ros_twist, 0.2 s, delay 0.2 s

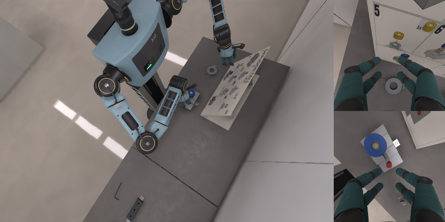R 271 -36 121, 0 0 -100, 86 -51 0, 29, tips 18 -23 131, 19 22 131, -19 22 131, -19 -22 131. L 390 321 125, 32 8 -94, 26 -97 0, 36, tips 19 26 131, 19 -26 131, -19 -25 131, -19 26 131. Base. Camera 516 -283 995, -32 15 -94, 83 53 -19

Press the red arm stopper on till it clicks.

right_twist: {linear: {x: 0.004, y: -0.002, z: 0.110}, angular: {x: 0.02, y: -0.01, z: -0.19}}
right_gripper: {position: 0.048}
right_thumb: {thumb_x: 0.000, thumb_y: 0.000, thumb_z: 0.000}
right_index: {index_x: 0.000, index_y: 0.000, index_z: 0.000}
right_middle: {middle_x: 0.000, middle_y: 0.000, middle_z: 0.000}
right_ring: {ring_x: 0.000, ring_y: 0.000, ring_z: 0.000}
left_twist: {linear: {x: 0.000, y: 0.000, z: 0.000}, angular: {x: 0.00, y: 0.00, z: 0.00}}
left_gripper: {position: 0.036}
left_thumb: {thumb_x: 0.000, thumb_y: 0.000, thumb_z: 0.000}
left_index: {index_x: 0.000, index_y: 0.000, index_z: 0.000}
left_middle: {middle_x: 0.000, middle_y: 0.000, middle_z: 0.000}
left_ring: {ring_x: 0.000, ring_y: 0.000, ring_z: 0.000}
cmd_vel: {linear: {x: 0.000, y: 0.000}, angular: {z: 0.00}}
